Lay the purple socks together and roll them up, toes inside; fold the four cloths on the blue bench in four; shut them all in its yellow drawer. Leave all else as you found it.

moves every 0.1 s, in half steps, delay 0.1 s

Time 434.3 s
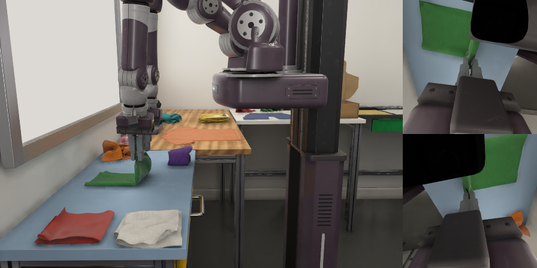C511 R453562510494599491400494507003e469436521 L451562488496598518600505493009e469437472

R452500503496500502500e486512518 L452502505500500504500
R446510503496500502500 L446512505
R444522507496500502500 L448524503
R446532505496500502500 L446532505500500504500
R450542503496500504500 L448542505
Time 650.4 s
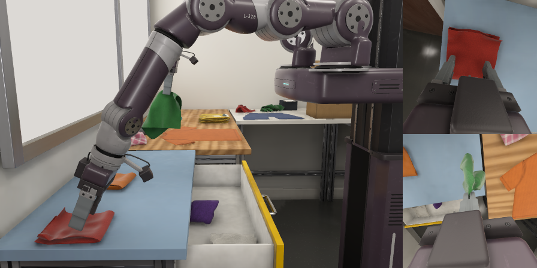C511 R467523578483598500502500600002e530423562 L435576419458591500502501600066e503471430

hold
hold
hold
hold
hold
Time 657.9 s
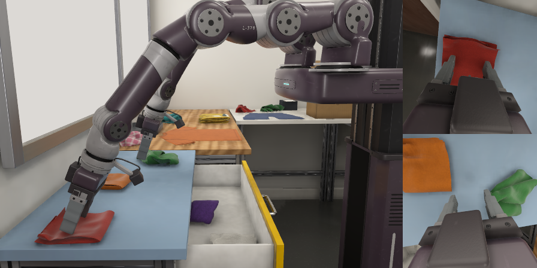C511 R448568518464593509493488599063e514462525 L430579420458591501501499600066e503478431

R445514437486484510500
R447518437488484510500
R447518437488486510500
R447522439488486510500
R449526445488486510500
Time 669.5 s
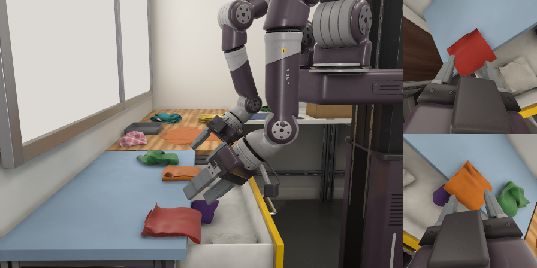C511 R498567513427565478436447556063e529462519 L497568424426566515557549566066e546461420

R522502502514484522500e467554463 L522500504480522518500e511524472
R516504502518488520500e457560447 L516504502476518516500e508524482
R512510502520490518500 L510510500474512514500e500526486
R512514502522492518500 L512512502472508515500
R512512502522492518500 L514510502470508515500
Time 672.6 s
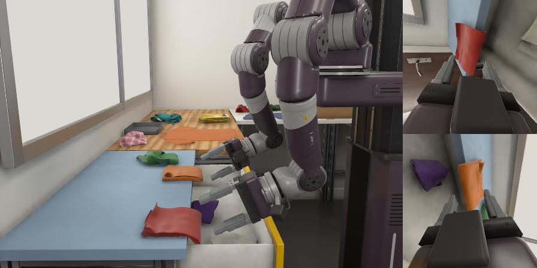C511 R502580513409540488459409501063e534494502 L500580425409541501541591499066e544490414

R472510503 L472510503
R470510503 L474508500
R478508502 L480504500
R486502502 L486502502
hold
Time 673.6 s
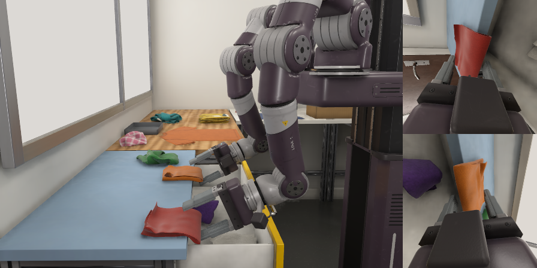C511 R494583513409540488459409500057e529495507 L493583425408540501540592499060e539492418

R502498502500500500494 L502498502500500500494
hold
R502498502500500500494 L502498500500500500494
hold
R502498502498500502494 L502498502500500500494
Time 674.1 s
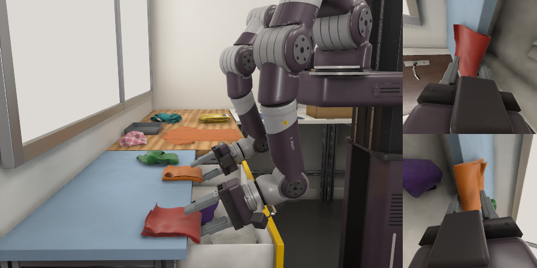C511 R494583513409541488459409500045e529495507 L493583425408540501540592499048e539492418

hold
R502498502500500500494 L502496502500500500494
hold
R502498500500500500494 L502498502500500500494
hold
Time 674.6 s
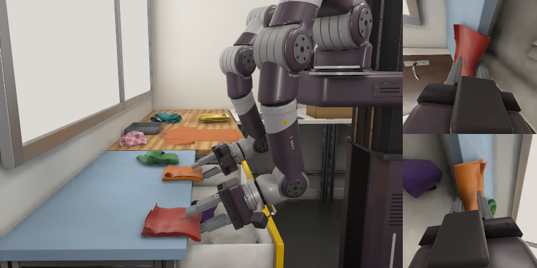C511 R494583513409540488459409501027e529495507 L493583425409540501540591499030e539491418

R502500502500500500496 L500498502500500500494
hold
hold
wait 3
R502498502500500500494 L502498502498500500494
hold
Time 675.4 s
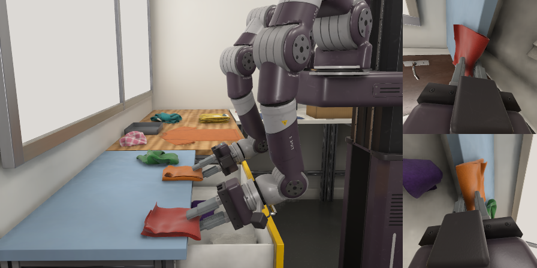C511 R494583513409540488459409500022e529495507 L492583425409541501541591499018e539491418

L502496502500500502494
R502498502500500500494
L502498502500500500496
R502498502500500502496
L502498502500500500497
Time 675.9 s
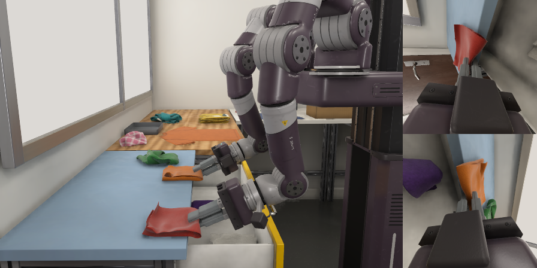C511 R494583513409540488459409500011e529495507 L492583425408540501540592499008e539491418

hold
hold
R500498502498500500496
hold
R502498502500500500500
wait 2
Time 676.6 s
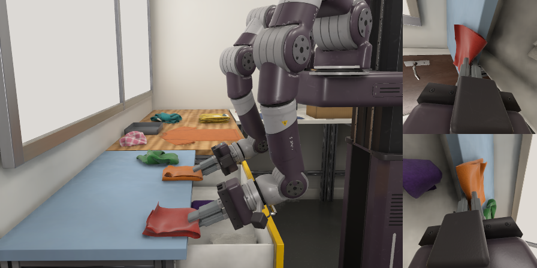C511 R494583513409540488460409501011e529495507 L492582425408540501540592499007e539491418

hold
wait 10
R502490502500500494500 L502490500500500494500
R502482502500500488500 L504482500500500488500
R504476504500500482500 L504474502500502482500
R504472504500500480500 L504470502500502478500
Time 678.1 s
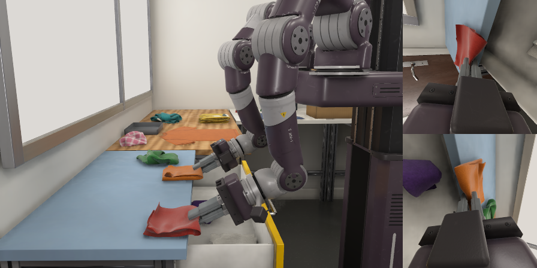C511 R494580513413547488452412501011e526488508 L493579425412547502547588499007e538484418

R504468504500500478500 L502468502500500476500
R504468504500500476500 L502468502500500476500
R502468504500502476500 L502468502500500476500
R502470504500502476495 L502470502502500476500
R502472506500502476500 L500470500502500476500
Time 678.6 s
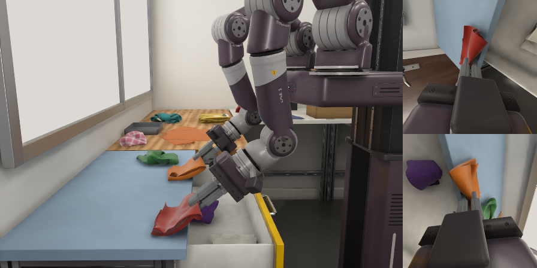C511 R495571514425565488434425501009e522468512 L493571425425566501566575499007e535465422

R500472506500504476495 L500470500502498476500
R500472506500504476495 L500472502502498476500
R502472504500502476495 L500472502500500476500
R502474504500502476500 L500472502500500476500
R500474506500504476500 L502472502502498476500
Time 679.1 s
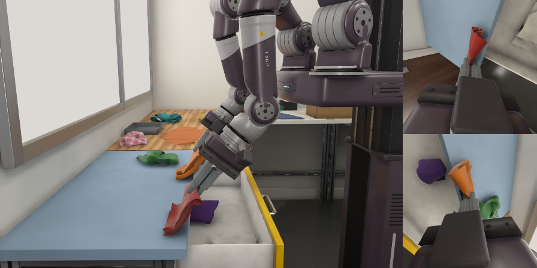C511 R495564515441580490419441503003e522450518 L493564425441581501581559501007e534449427

R500478504500504480500e494454516 L502478502502498480500e500472510
R502484502500502486490 L502484500500498486500
R500492502 L500490500500500492500
hold
L502498502
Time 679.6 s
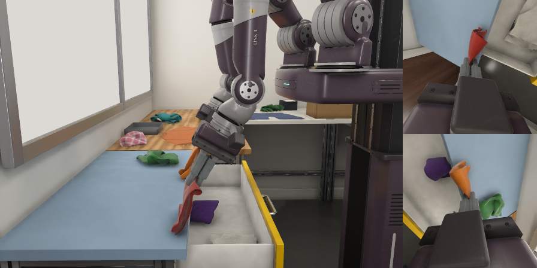C511 R495561516450586491414450505003e522442520 L493561425450587501587550502007e534443429

hold
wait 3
R506492504500502492500 L504492502500498494500
R510484508498506486500 L506484504502494488500
R512478514498510480500 L510478508504492480500
R512474516498510476500 L512474510504490476500
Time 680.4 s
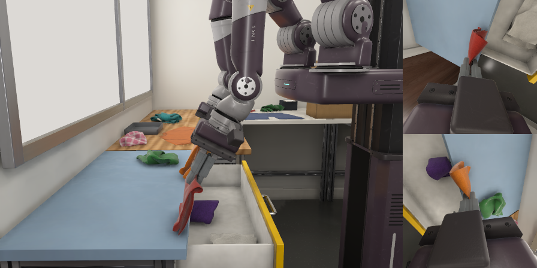C511 R496559517455589491411456508003e523437523 L494559425456590501590544505007e533438431

R514474516498510474500 L514472510504490476500
R514476516498512476500 L514474510504490476500
R516478518498512478500 L516480510504488476500
R518482520498514478500 L518484512504484478500
R518488522498520484500 L520488514504480486500
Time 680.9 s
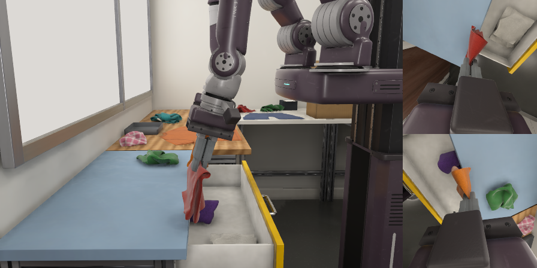C511 R499553521474596493405476519003e525428529 L498553427476597500596523516007e528429433

R522492524498524490500 L522492518504476492500
R524494526498526492500 L526496520504474494500
R525498528498528494500 L526498520506474494500
R525500530498526494500 L524500520506474494500
R525500528500526494500 L524502522504474494500
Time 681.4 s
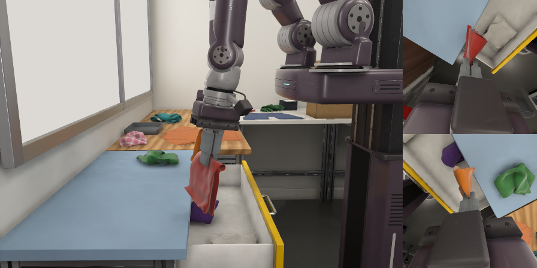C511 R505551528482598495410485541003e526426533 L504551432484599500591515539007e528427436

R525500528500526492500 L524502522504474496500
R527500528498526492500 L526500520504474496500
R527500528498526494500 L526500520506474494500
R527502528498528494500 L526502522506474494500
R523504528498528494500 L524504522504474494500
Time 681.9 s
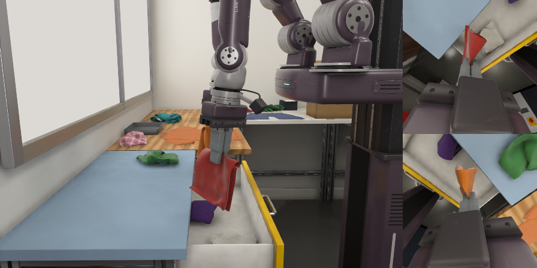C511 R512552535487599497422492562003e526426538 L510552437488599501579509561007e528426440

R523504528498526494500 L522506522504474496500
R521506528498526494500 L522510524504474496500
R518510526498526494500 L518512524504474496500
R514514524500526496500 L516518526504474496500
R510518522500526498500 L515522528502474498500
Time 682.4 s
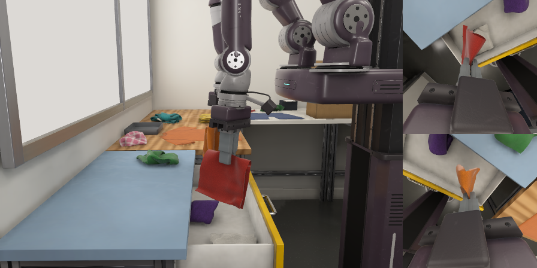C511 R516554542492600497438497579003e524427544 L514554443492600502564504577007e527428443

R508522522500528498500 L511526530500474498500
R510524524500528498500 L509526530500474498500
R506526524500528498500 L509528530502474498500
R506526522500528498500 L507528530502472498500
R506524520500526498500 L507528530502472498500
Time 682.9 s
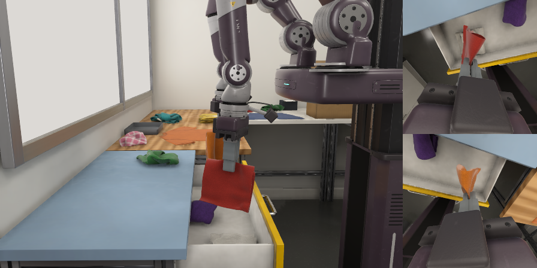C511 R518561548494600499460499592003e520434549 L517561451494600501543502590007e523435450

R506524520500526500500 L507528530502474500500
R506526520500526500500 L507528530500474500500
R506526522500528498500 L507528530500474498500
R508526522500528498500 L507528530502474498500
R506524520500526498500 L507528530502474498500
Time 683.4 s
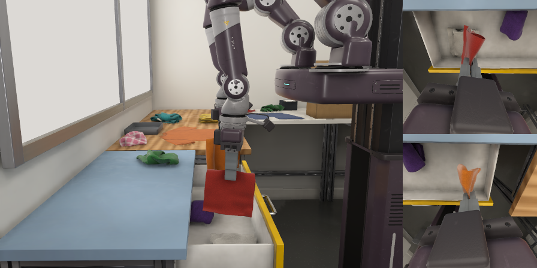C511 R520569555496600499487500599003e516443557 L518571460496600499516501599007e519445461

R504518516500520498500 L504522524502480500500
R504512510500514500500 L504514516502486500500
R504504504502508500500 L504506506502492500500
R502500500
hold
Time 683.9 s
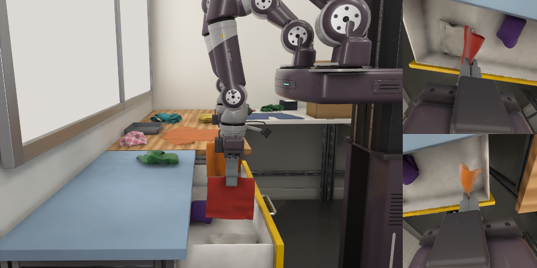C511 R521573558497600500502500600003e516446559 L519575465497600500502500600006e518449465

hold
hold
hold
hold
R502496498
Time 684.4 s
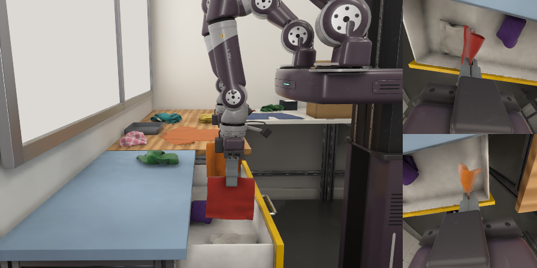C511 R520573558497600500501500600003e516446559 L519575465497600500502500600006e518449465

hold
R502498498
hold
hold
hold
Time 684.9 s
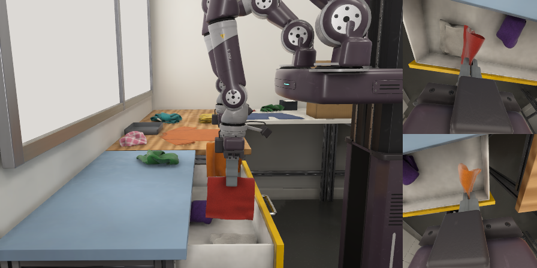C511 R520573558497600500501500600003e516446559 L519575465497600500502500600006e518449465

hold
hold
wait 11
L502508496498500500500
L502520496496500500500
L502530498492500502500
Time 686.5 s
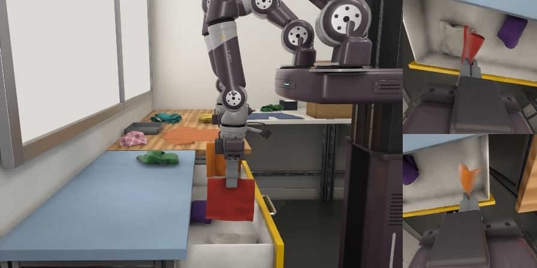C511 R521573558497600500501500600003e516446559 L519578464497600499502501600006e518451465

L502534500490498502500
L502532510490498500500
L502526520490500500500
L502522526488500502500
L503520528488500502500
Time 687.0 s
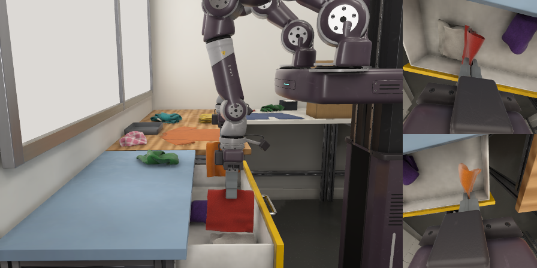C511 R520573558497600500501500600003e516446559 L519586468496599489501511599006e516460477

L501520528490500500500
L501520528490500500500
L501522528490500500500
L502524526490500500500
L502526524490498500500
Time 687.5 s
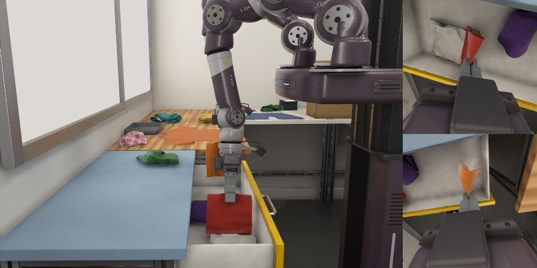C511 R520573558497600500501500600003e516446559 L519593476496598478501522598006e517467492

L500526524490498502500
L500526524490500502500
L500524524492500500500
L502518520494500500500
L502512512496500500500
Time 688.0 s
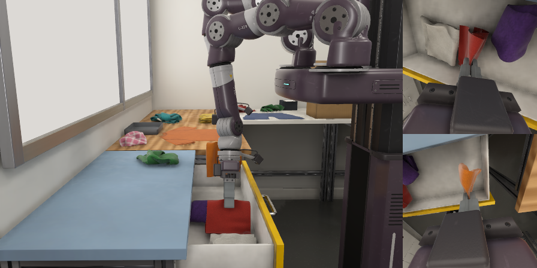C511 R520573558497600500501500600003e516446559 L519599483496595470501530595006e520475502

L500506506
hold
L502498498
hold
hold
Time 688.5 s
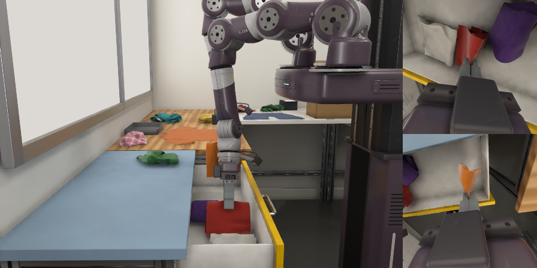C511 R520573558497600500501500600003e516446559 L519600484496595469501531595006e520476503

hold
hold
L502500496
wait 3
L502502504496500500500
L504508512494500500500
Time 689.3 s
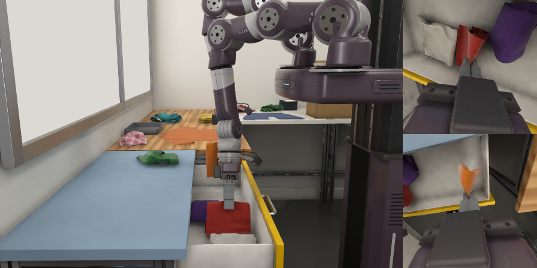C511 R520573558497600500501500600003e516446559 L519601483496595469501531595006e520477503

L506512518492500502500
L504514520490500502500
L504516522490500500500
L504516522492500500500
L504516522492500500500
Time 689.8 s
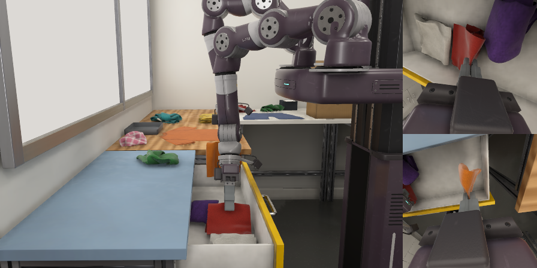C511 R520573558497600500501500600003e516446559 L520605489496592461500539592006e526483509

L504516522490498500500
L504518520488498500500
L502518520488500500500
L502514516490500500500
L502508510
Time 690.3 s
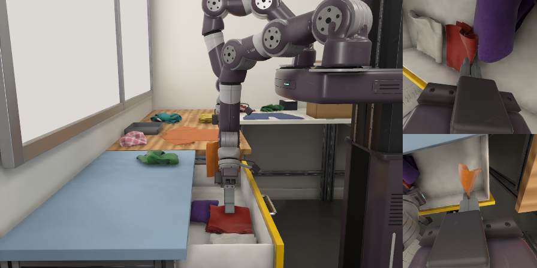C511 R520573558497600500501500600003e516446559 L521609494496588452500548588006e531491512

L502504504498500500500
hold
hold
hold
hold
L502498498500500500514
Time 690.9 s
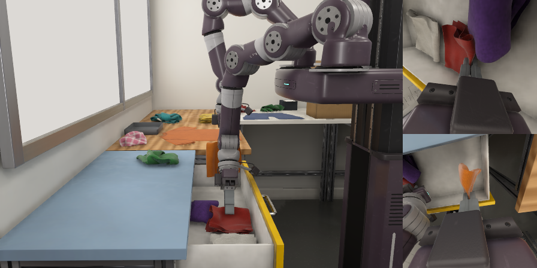C511 R520573558497600500501500600003e516446559 L521611496496586450500550586006e533493513

hold
hold
hold
hold
hold
